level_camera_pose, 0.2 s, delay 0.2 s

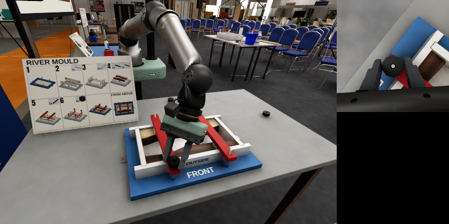R 25 342 294, -23 89 -39, -86 0 52, 36. Base. Camera 437, 1 53 85, 100 -3 0
R506585324477589461414500552036 B500500500

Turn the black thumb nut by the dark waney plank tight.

R506586324511589456403500476052
